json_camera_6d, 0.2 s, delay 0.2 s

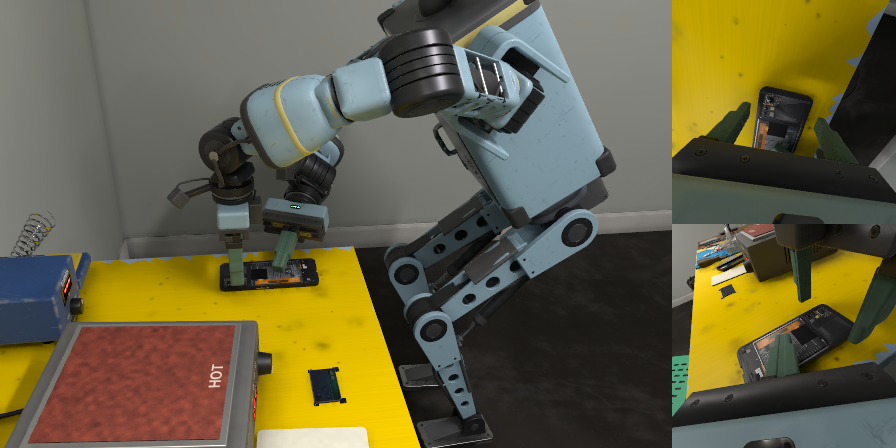R -96 68 1058, -25 79 -57, -97 -16 20, 0. L -166 62 1035, -2 87 50, -15 -50 86, 90. Camera 608, 3 -87 -50
{"right": {"position": [-0.096, 0.068, 1.058], "rotation": [-0.071, -0.597, -0.799, -0.967, -0.156, 0.202], "gripper": 0.000}, "left": {"position": [-0.166, 0.062, 1.035], "rotation": [-0.989, 0.052, -0.139, -0.146, -0.497, 0.856], "gripper": 0.090}}

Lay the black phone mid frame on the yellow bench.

{"right": {"position": [-0.101, 0.083, 1.069], "rotation": [-0.087, -0.561, -0.823, -0.964, -0.161, 0.211], "gripper": 0.000}, "left": {"position": [-0.168, 0.068, 1.036], "rotation": [-0.989, 0.054, -0.138, -0.146, -0.498, 0.855], "gripper": 0.090}}
